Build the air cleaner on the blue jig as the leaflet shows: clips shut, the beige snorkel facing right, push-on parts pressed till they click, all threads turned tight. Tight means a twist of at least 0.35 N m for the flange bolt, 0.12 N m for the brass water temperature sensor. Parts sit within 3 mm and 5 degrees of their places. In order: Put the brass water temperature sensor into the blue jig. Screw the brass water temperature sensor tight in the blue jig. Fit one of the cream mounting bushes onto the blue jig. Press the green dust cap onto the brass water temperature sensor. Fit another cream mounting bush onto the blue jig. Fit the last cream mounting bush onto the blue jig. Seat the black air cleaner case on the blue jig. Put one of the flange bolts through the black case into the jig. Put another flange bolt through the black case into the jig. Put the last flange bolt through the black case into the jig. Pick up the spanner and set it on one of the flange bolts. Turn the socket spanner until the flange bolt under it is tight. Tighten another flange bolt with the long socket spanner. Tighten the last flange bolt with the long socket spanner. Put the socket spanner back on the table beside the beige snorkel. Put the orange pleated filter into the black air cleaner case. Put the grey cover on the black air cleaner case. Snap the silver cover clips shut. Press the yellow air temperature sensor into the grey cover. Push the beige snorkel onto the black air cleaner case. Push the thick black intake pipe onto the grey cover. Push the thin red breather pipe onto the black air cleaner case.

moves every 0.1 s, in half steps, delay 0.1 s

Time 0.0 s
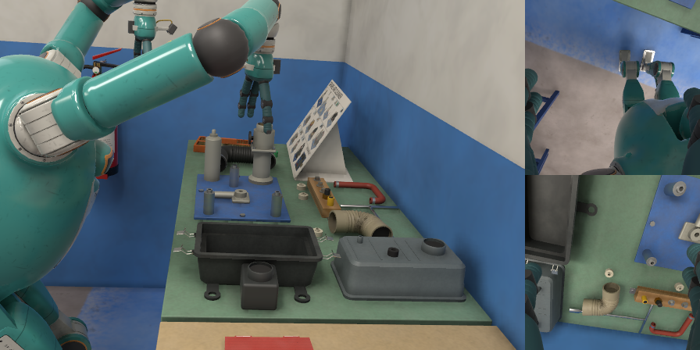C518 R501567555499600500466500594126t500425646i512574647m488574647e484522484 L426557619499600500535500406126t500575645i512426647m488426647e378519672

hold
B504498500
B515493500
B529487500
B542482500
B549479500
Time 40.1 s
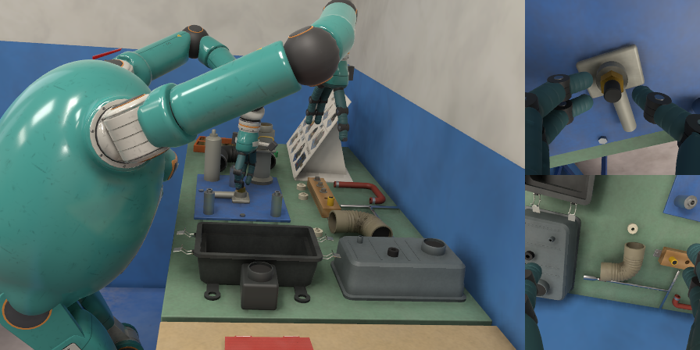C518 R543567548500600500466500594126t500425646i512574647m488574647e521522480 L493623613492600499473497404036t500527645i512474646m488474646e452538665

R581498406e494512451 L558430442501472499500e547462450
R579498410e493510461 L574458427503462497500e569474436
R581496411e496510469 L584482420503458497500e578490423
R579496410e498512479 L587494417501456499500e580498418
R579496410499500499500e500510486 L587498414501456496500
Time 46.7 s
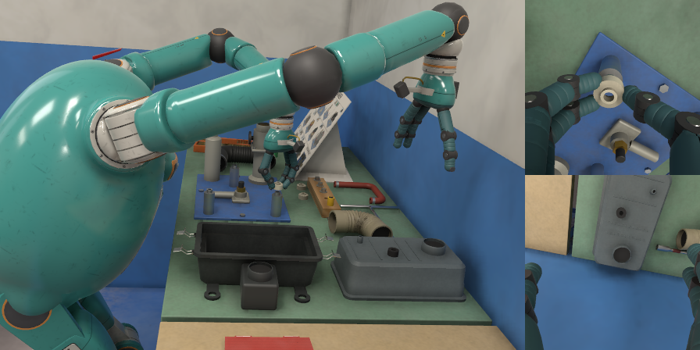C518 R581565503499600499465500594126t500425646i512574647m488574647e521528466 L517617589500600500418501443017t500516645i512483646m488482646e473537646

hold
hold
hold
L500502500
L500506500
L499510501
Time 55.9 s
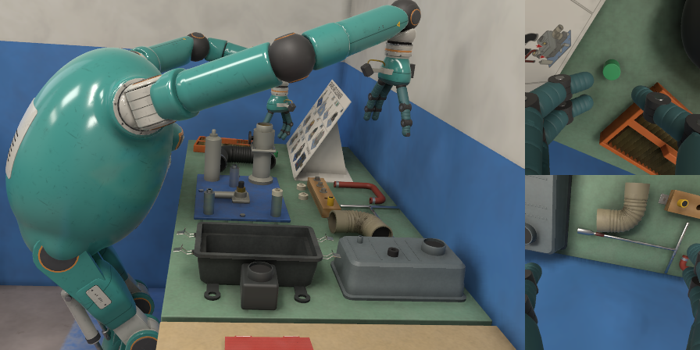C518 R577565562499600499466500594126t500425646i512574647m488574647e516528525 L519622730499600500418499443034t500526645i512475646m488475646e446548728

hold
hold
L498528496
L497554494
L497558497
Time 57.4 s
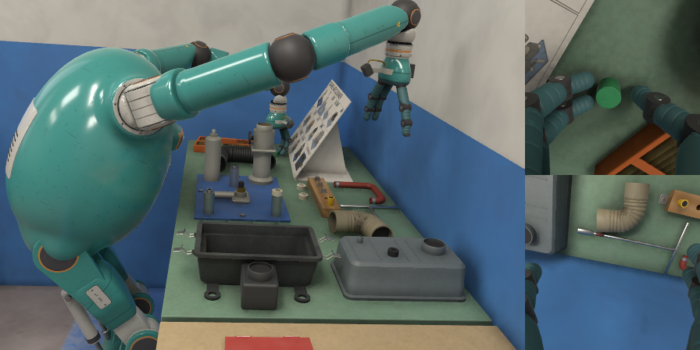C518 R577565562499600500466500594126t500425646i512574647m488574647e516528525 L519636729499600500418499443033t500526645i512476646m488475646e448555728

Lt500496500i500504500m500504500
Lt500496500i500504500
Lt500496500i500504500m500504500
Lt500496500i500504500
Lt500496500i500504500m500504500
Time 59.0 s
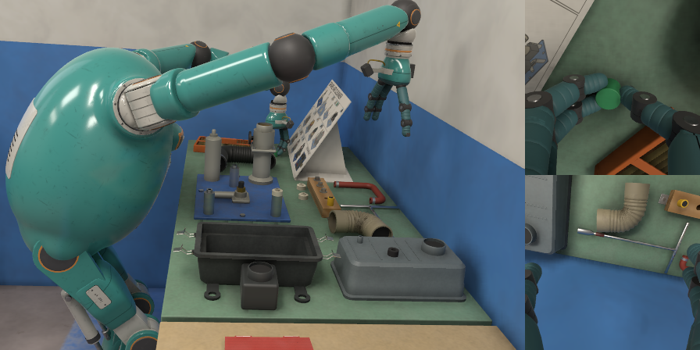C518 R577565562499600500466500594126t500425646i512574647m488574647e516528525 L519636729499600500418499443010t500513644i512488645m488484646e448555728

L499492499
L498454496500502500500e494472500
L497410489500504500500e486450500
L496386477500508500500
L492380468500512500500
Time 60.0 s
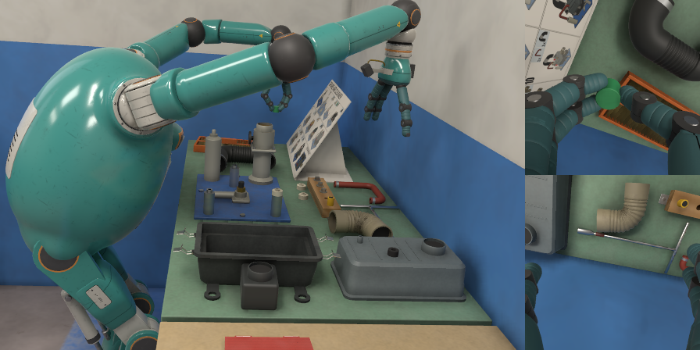C518 R577565562499600499466500594126t500425646i512574647m488574647e516528525 L516590717499600501409500458010t500513644i512488645m488484646e443536727

L477444402500536500500e502468486
L474468385500542500500e507480487
L472484378500548503500e514482483
L471494376500548503500
L472496378500548500500
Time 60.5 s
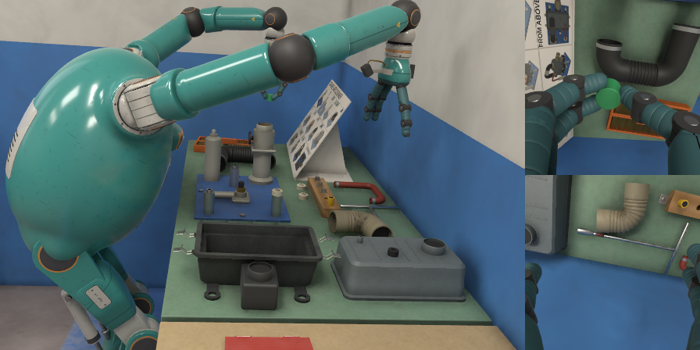C518 R576565562499600499466500594126t500425646i512574647m488574647e516528526 L510578688499600501400499494010t500513644i512488645m488484646e444528723

L471500376497550500500
L472502378499548501500e540484461
L472504378499548501500e545482452
L472506375499550501500
L474510376499548501500
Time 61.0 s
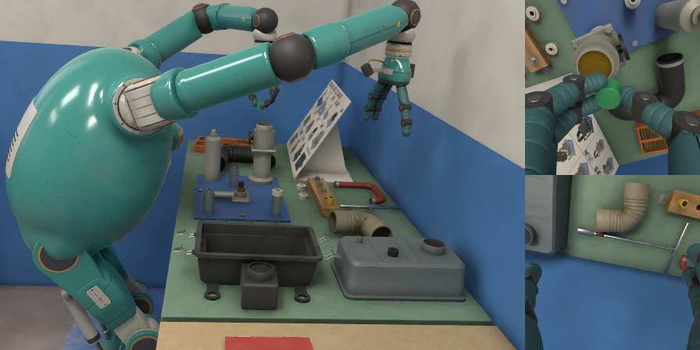C518 R576565562499600499466500594126t500425646i512574647m488574647e516528526 L503579658499600501406499535010t500513644i512488645m488484646e454524713

L472516378499546501500m500519492
L474536388499544501500e552504433
L477562399499540499500e549514436
L482590420499532499500e549534445
L487604438499526501500e547550456
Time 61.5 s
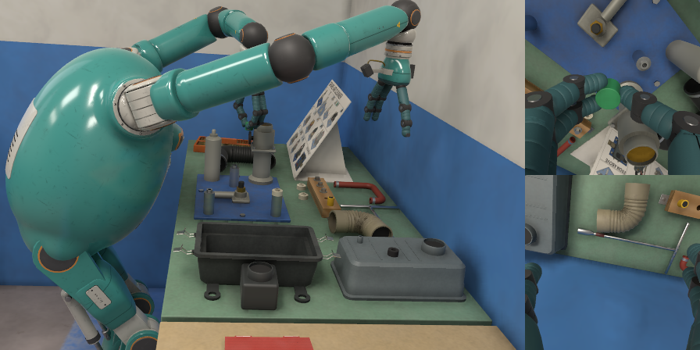C518 R576565562499600499466500594126t500425646i512574647m488574647e516528526 L495589624500600501432499573010t500513644i512488645m488484646e469525695

L490610452499520501500e543558463
L492598465499514499500e530550471
L494558480499508499500
L498518493
hold
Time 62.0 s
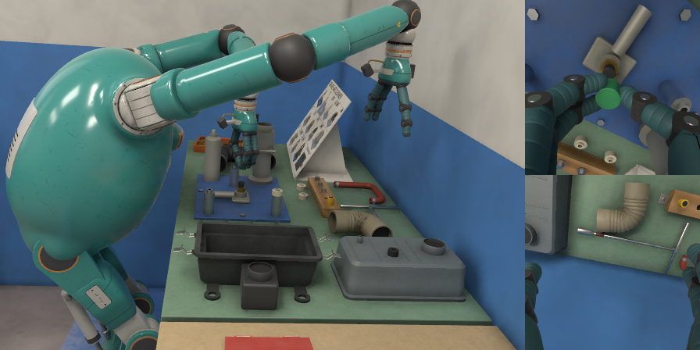C518 R577565562499600499466500594126t500425646i512574647m488574647e516528525 L493612614499600501443499582010t500513644i512488645m488484646e478537685

hold
L500522503499500499500
L499542501498500496500
L497542500
L500530500499500499500
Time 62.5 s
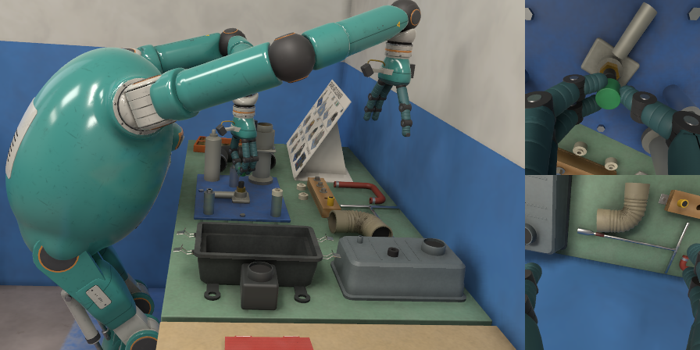C518 R577565562499600499466500594126t500425646i512574647m488574647e516528525 L493617614501600500443500582010t500513644i512488645m488484646e479539685

L500516500
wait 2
L500500500
L500504500
L500508500
L500510500
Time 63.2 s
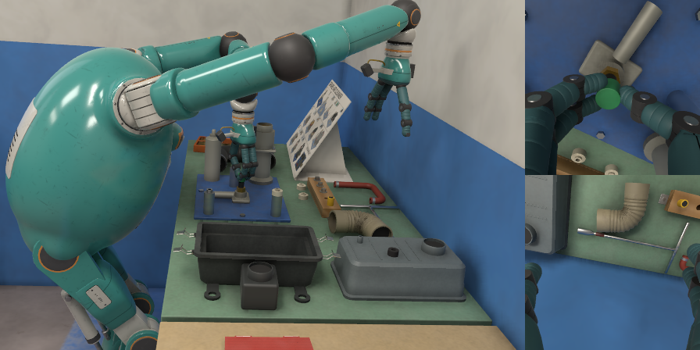C518 R576565562499600500466500594126t500425646i512574647m488574647e516528525 L493621614501600499443501582010t500513644i512488645m488484646e480542685

L500510500
L500512500
L501512501t500482492m500520491
L501510501
L500510500
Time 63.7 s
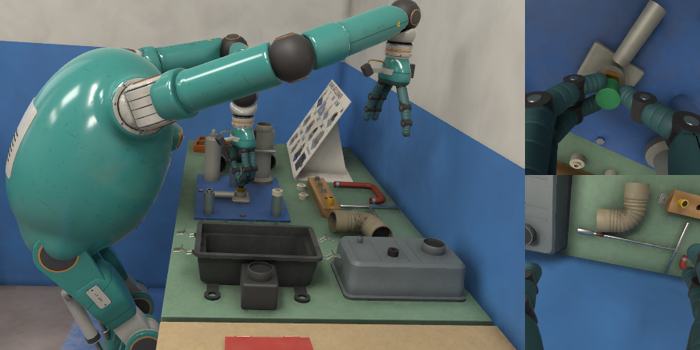C518 R577565562499600500466500594126t500425646i512574647m488574647e516528525 L493624614501600499443501582010t500513644i512488645m488484646e480544685

L500512500
L500512500
L499512501t500481491i500512496
L500500500
hold
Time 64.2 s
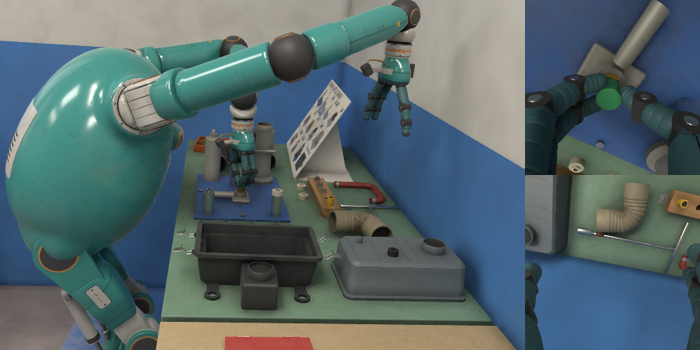C518 R576565562499600500466500594126t500425646i512574647m488574647e516528525 L493625614501600499443501582010t500514644i512488645m488485645e481545685

hold
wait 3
L500498503
L500496503
L501492501
L500500500
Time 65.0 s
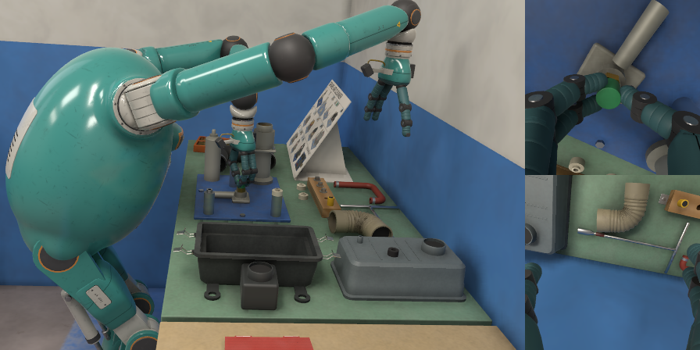C518 R577565562499600500466500594126t500425646i512574647m488574647e516528525 L493625614501600499443501582010t500514644i512488646m488484646e481545685

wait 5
L500500503t500490496i500506497m500510496
Lt500501500i500501500m500501500
Lt500502500i500499500m500499500
Lt500503500i500498500m500498500
Lt500503500i500497500m500497500
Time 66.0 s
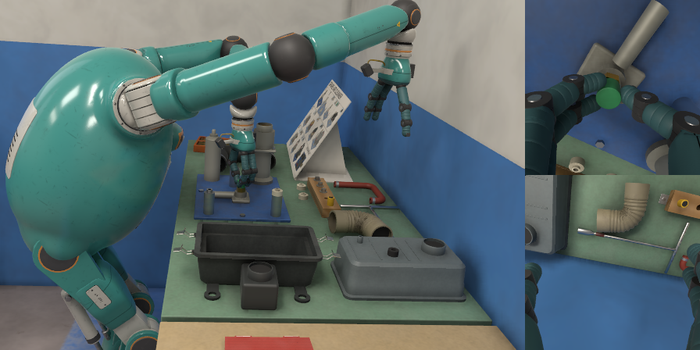C518 R576565562499600500466500594126t500425646i512574647m488574647e516528525 L493625614501600499443501582013t500515645i512487646m488483646e481545685

Lt500506500i500492500m500494500
Lt500506500i500491500m500493500
Li500491500
Lt500503500i500496500m500499500
Lt500502501i500500501
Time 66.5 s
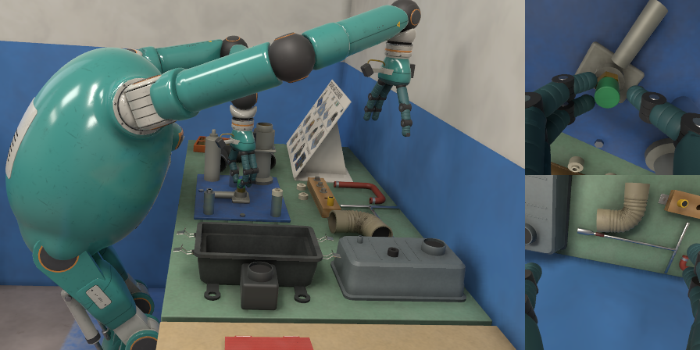C518 R577565562499600500466500594126t500425646i512574647m488574647e516528525 L493625615501600500443501582029t500522645i512477646m488476646e481545685

hold
Lm500501500
Li500501500
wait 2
L510472501500482500500t500505500i500495500m500496501
L521448506500464500500
L534458510500446500500
L541486514499432501500m500498500
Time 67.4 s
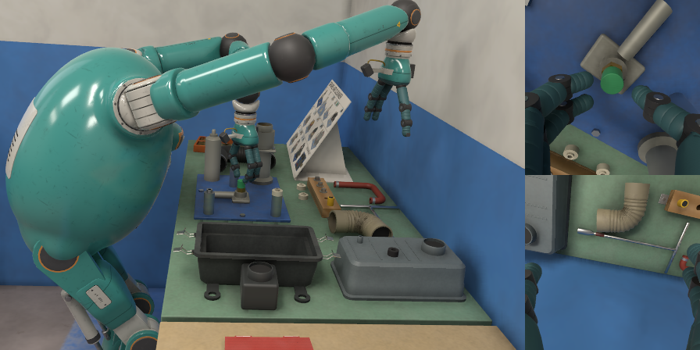C518 R577565562499600500466500594126t500425646i512574647m488574647e516528525 L495619615501600500433501574036t500528646i512474647m488474647e480542686

L547498514499426501500e500496497
L547500514500424500500e499492499
L544500514500426500500e500492494
L546500516500426500500
L547500514500426500500
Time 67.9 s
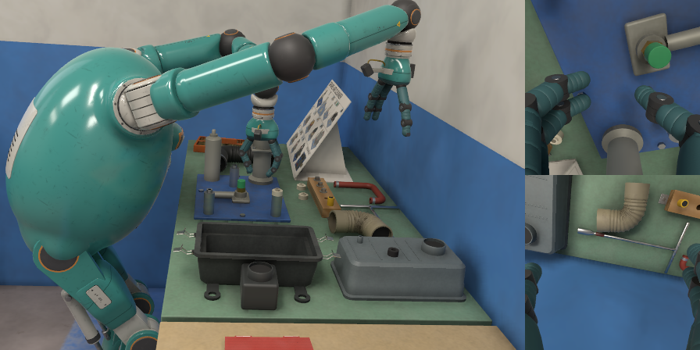C518 R577565562499600500466500594126t500425646i512574647m488574647e516528525 L507618619501600500401501515040t500529646i512472647m488472647e479540686

L546500513500424500500
L547500514499424499500
L546500516499424499500
L546500516500426500500
L546498516500426500500e504496484
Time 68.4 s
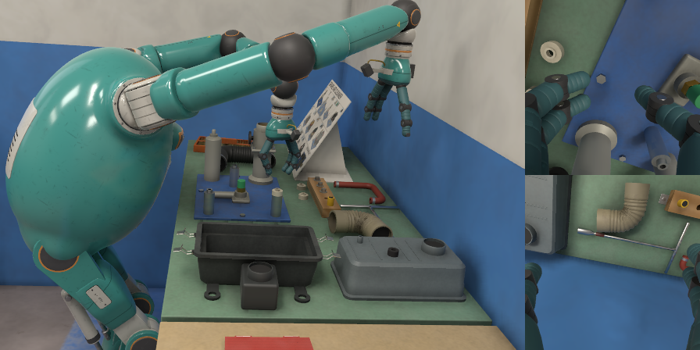C518 R577565562499600499466500594126t500425646i512574647m488574647e516528525 L519618623500600500412501453040t500529646i512472647m488472647e480541683

L546498513500424500500e505496480
L546498513500424500500e506500479
L544500514500426500500
L546502516500428500500
L539520512500436500500
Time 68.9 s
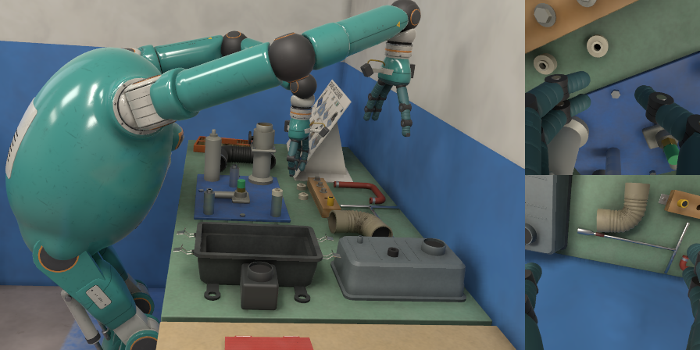C518 R576565562499600499466500594126t500425646i512574647m488574647e516528525 L532617627499600501471501404040t500529646i512472647m488472647e482541678

L531534510501448499500
L519526507501470499500
hold
hold
L499500499
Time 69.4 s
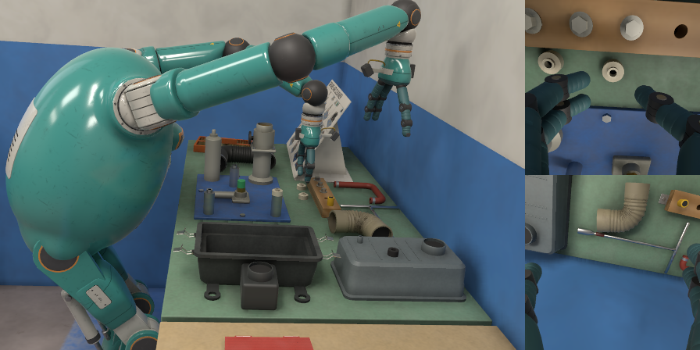C518 R577565562499600499466500594126t500425646i512574647m488574647e516528525 L539622629499600501509501400040t500529646i512472647m488472647e484545675

L499506499
L500530497
L500554494499502499500
L500558497
L499548499
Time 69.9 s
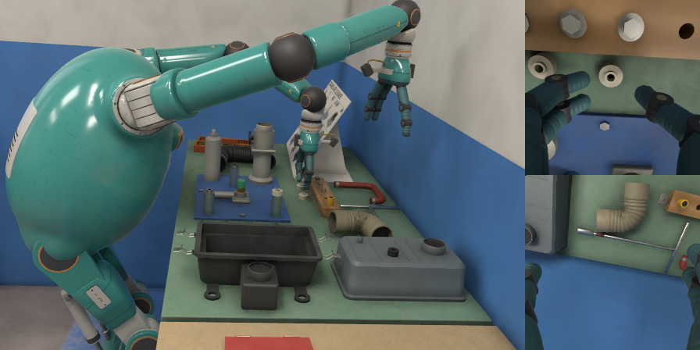C518 R576565562499600500466500594126t500425646i512574647m488574647e516528525 L539628629500600501508501400040t500529646i512472647m488472647e484549674

L500534500
L500526500
L500514500
hold
hold
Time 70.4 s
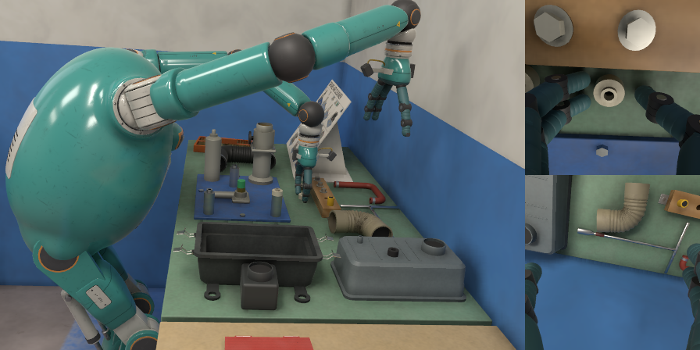C518 R576565562499600500466500594126t500425646i512574647m488574647e516528525 L539637628500600501508501400040t500529646i512472647m488472647e485554674

Lt500494500i500505500m500505500
hold
Li500506500m500505500
Lt500494500i500505500m500505500
Lt500494500i500505500m500505500
Lt500494500i500505500m500505500
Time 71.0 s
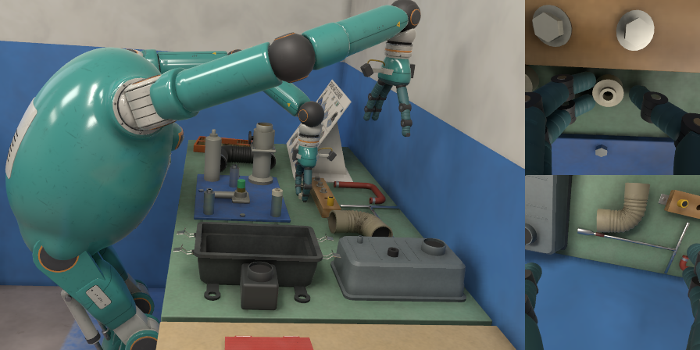C518 R576565562499600500466500594126t500425646i512574647m488574647e516528525 L539637628500600501508500400029t500523646i512478647m488477647e485554674

Lt500494500i500505500m500505500
Lt500497500i500506500m500505500
Lt500496499i500502499m500502499
Lt500490496i500506497m500506497
Lt500484493i500510496m500510496
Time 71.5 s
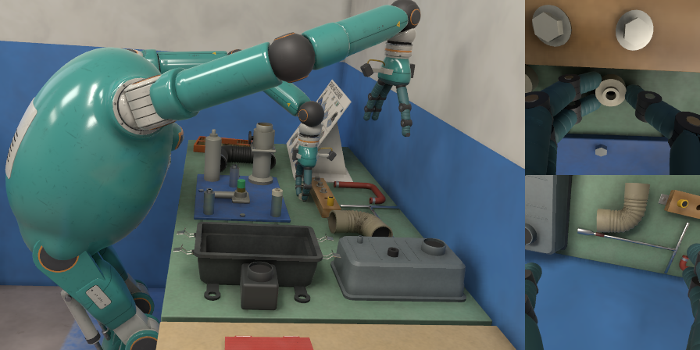C518 R576565562499600500466500594126t500425646i512574647m488574647e516528525 L539637628500600500508500400020t500519646i512482647m488482647e485554674

Lt500483492i500512495m500511496
Lt500484493i500513495
Lt500485494m500511496
hold
hold
L484468491500514500500
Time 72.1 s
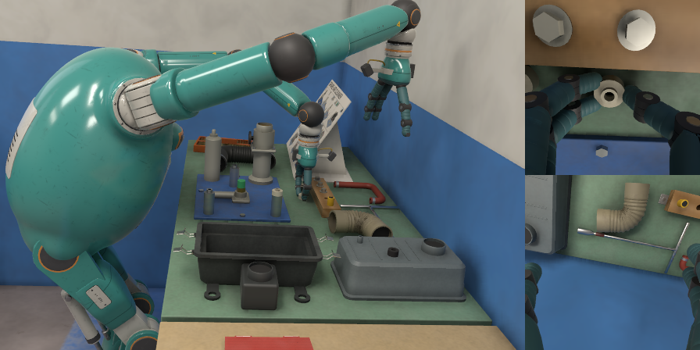C518 R576565562499600500466500594126t500425646i512574647m488574647e516528525 L539637628500600501508501400016t500517645i512483646m488483646e485554674

L465436478500530500500
L442434462500552500500e489444512
L424458450500568500500e490456507
L418468444499576501500e492466503
L416470446500578503500
